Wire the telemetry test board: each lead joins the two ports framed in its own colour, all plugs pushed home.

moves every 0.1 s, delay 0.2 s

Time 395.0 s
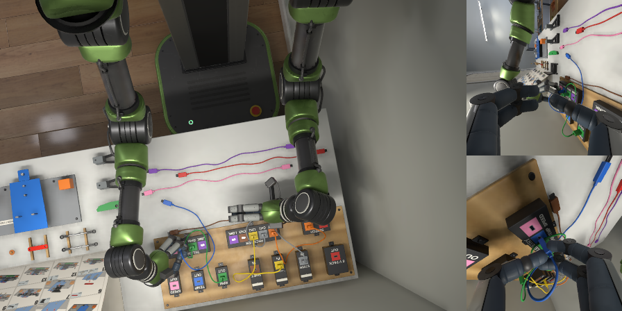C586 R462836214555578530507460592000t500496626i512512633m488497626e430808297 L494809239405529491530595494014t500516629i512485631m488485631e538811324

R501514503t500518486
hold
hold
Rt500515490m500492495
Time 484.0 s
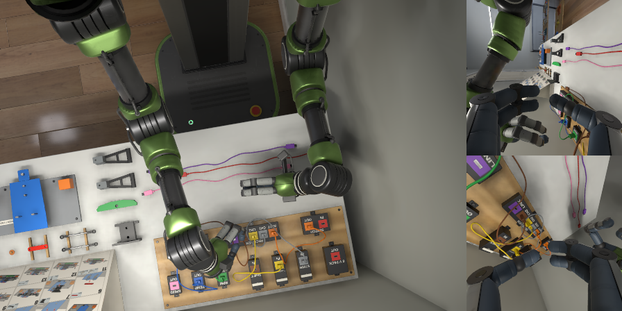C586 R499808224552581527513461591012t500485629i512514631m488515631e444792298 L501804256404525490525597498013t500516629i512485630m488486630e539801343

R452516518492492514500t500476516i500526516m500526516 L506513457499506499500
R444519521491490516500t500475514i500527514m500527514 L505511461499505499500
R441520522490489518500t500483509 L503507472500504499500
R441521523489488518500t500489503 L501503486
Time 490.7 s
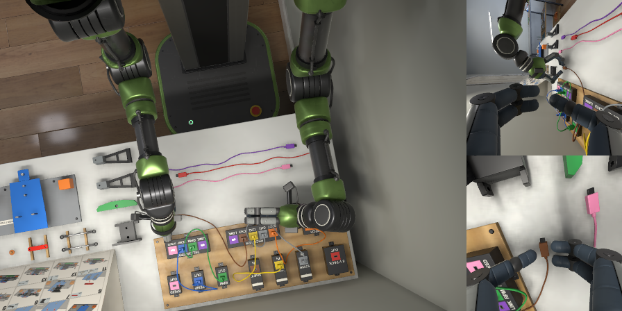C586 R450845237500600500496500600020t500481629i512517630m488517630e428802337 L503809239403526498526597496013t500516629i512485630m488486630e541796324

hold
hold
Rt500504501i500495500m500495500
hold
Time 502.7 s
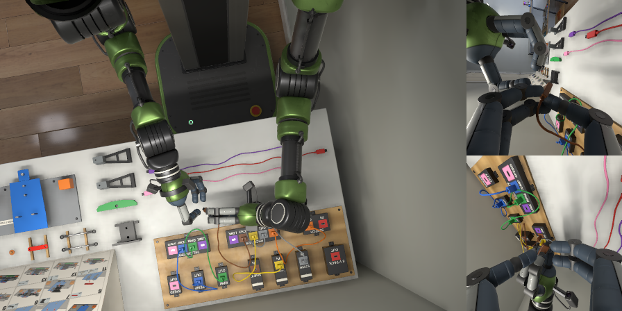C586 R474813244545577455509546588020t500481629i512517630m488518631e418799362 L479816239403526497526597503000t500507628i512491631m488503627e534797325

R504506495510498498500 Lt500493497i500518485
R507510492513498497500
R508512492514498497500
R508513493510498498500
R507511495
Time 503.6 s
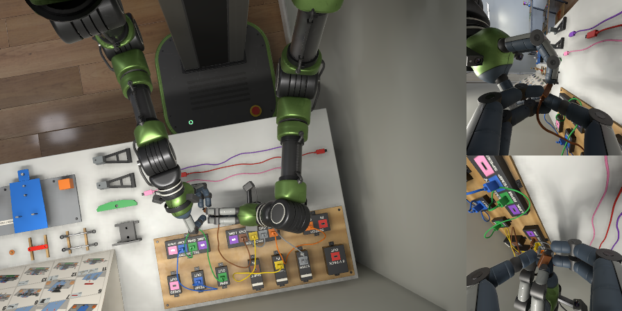C586 R478819241549582471507529595020t500481629i512517630m488518631e423801352 L479816239403526497526597503000t500508629i512491631m488503628e534797326

Rt500505500m500495500
Ri500495500m500495500
Rt500505500i500495500m500495500
Rt500501500i500501500m500499500
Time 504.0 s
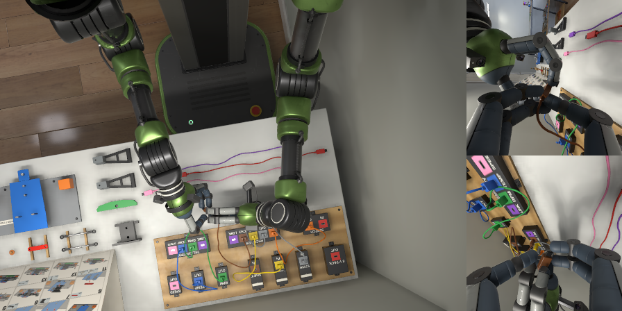C586 R478820241549582471507529595015t500484629i512515630m488516631e423801352 L479816239403526497526597503000t500508629i512491631m488503628e534797326

Rt500505496i500497498m500496497
Rt500511492i500493495m500491494
Rt500508494i500493497m500493496
Rt500505497i500497498 Lt500493498i500519484
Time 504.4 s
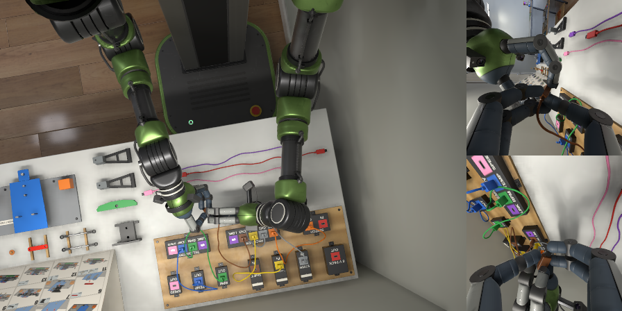C586 R478820241549582471507529595009t500487629i512513630m488513631e423801352 L479816239403526497526597503000t500508629i512491631m488503628e534797326

Rt500505497i500498499m500492496 Lt500491496i500520483m500505496
Rt500507496i500497498m500491495 Lt500493498i500519484m500504497
Ri500496498m500490495
Rt500509496i500494498m500489495 Lt500492497i500520483
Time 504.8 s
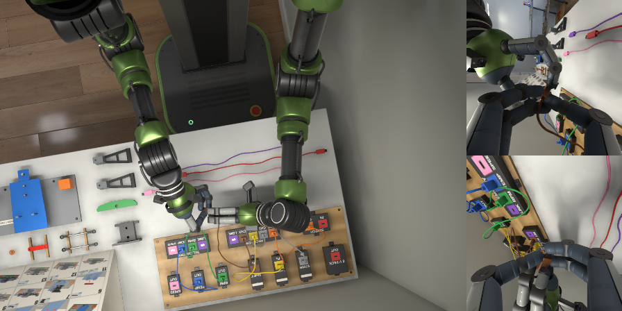C586 R478820241549582471507529595003t500490626i512509628m488513630e423801352 L479816239403526497526597503000t500508629i512491631m488503628e534797326

Rt500508496 Lt500489494i500521481m500507494
Lt500487492i500523479m500508493
Rt500508496i500496499m500488494 Lt500490495i500521482m500506495
Rt500507497i500499500m500489495 Lt500494498i500519484m500503497
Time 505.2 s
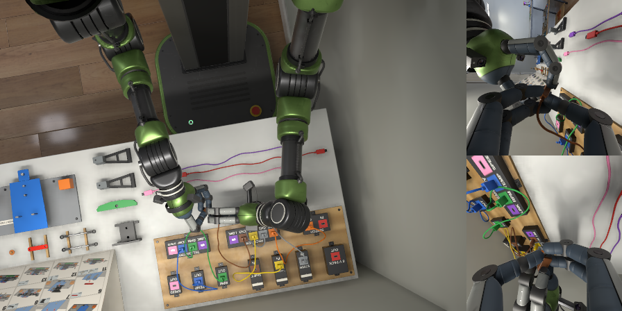C586 R478820241549582471507529595001t500491627i512506627m488513630e423801352 L479816239403526497526597503000t500507629i512491631m488503628e534797326

Rt500505498i500501501
Rt500504498i500502502m500491496
Rt500503499i500503502m500492496
Rt500502499m500493496
hold
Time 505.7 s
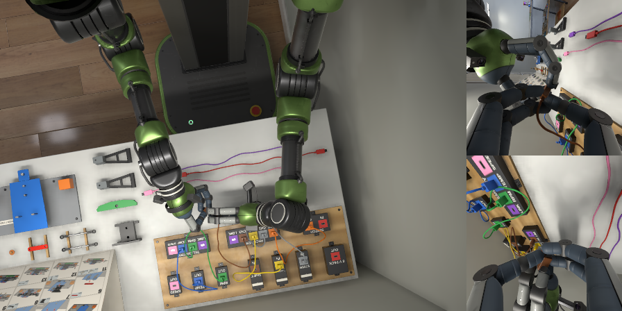C586 R478820241549582471507529595001t500491628i512506628m488513631e423801352 L479816239403526497526597503000t500508629i512491631m488503628e534797326

Rt500502499i500502501
R501499501t500502499
Lt500497499i500510492m500502498
Lt500499500i500501500m500501500
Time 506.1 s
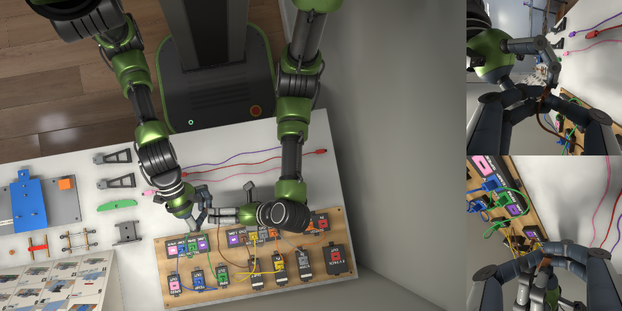C586 R478820241549582471507529595003t500490628i512508629m488513631e423801352 L479816239403526497526597503000t500508629i512491631m488503628e534797326

Rt500503499i500499500 Lt500502500i500499500m500498500
R500499501m500492496 Lt500503500i500497500m500497500
Ri500499499 Lt500504500i500496500m500496500
Rm500493496 Lt500507500i500493499m500487501
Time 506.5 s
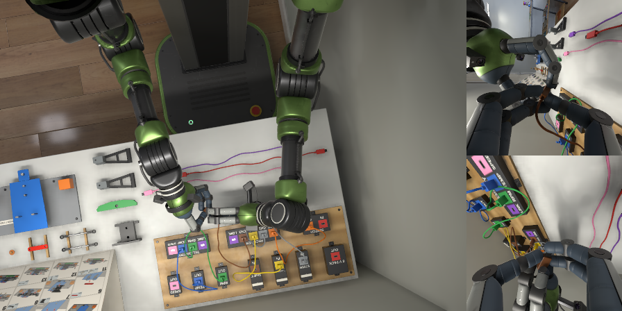C586 R478820241549582471508529595004t500490628i512509629m488513631e423801352 L479816239403526497526597503000t500509629i512490632m488502628e534797326

Lt500505500m500486502
Rm500494497 Li500499499m500488502
hold
hold
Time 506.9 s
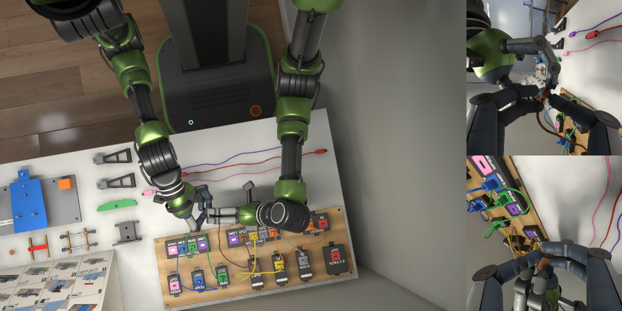C586 R478820241549582471508529595003t500490629i512508629m488512630e423801352 L479816239403526497526597503010t500515629i512484631m488491629e534797326

Lm500498501
hold
hold
Rt500503498i500501501
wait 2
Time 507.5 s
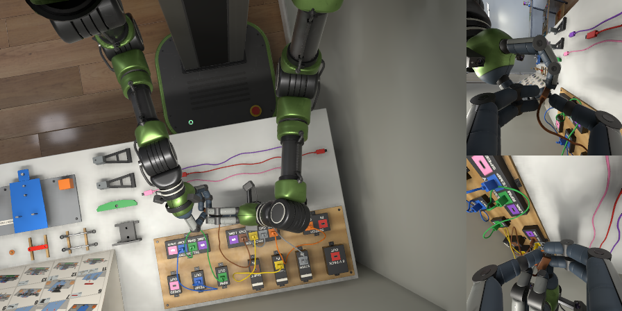C586 R478820241549582471508529595003t500490629i512508629m488512630e423801352 L479816239403526497526597503012t500515629i512485631m488486631e534797326

L500500501504496501500
Ri500499499 L501500502507492502500
Rt500504498 L501501503511489503500
L501500504513488504500
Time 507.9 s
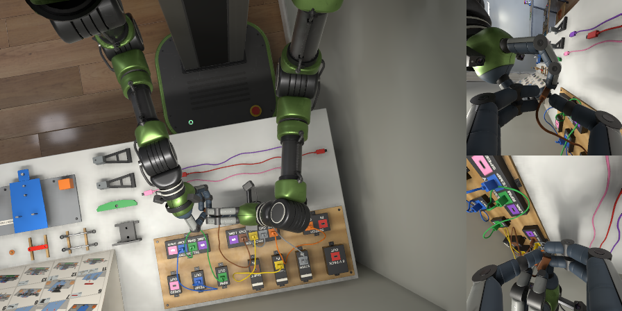C586 R478820241549582471508529595004t500489629i512509630m488512630e423801352 L479816239403525496525597505012t500515629i512485631m488486631e534797326

L501500503511489503500
L501500502508492502500
L500500501
hold
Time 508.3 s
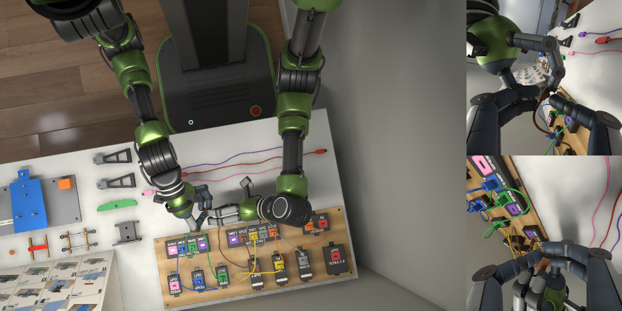C586 R478820241549582471508529595004t500489629i512508629m488512630e423801352 L479816240404523486520596521012t500515629i512485631m488486631e535798329

hold
Lt500496501i500504500m500505500
Li500505500
Lt500496501i500505500m500505500
Lt500495500i500505500m500505500
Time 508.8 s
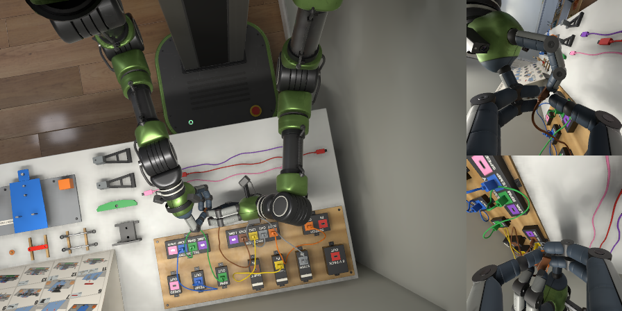C586 R478820241549582471508529595004t500489629i512508629m488512630e423801352 L479816240404523484519595524011t500514629i512486631m488486631e535798330

Lt500494500i500505500m500505500
Lt500499499i500501499m500501499
Lt500490492i500508495m500507495
Lt500482483i500516489m500514490
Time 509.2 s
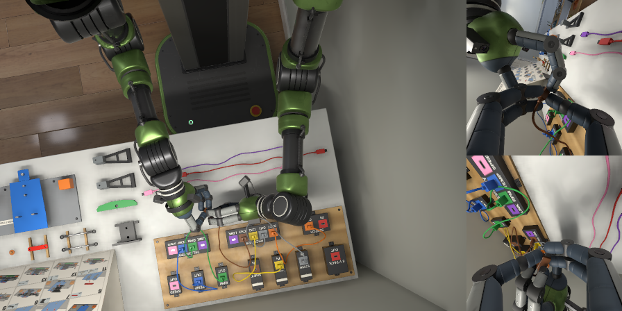C586 R478820241549582471508529595004t500489629i512508629m488512630e423801352 L479816240404523484519595524001t500509630i512491631m488492631e535798330

Lt500476476i500521484m500518486
Lt500479480m500514490
Rt500505497i500499500m500493497 Lt500480484i500524482
Rt500506496i500498499 Lt500482487i500525481m500510495
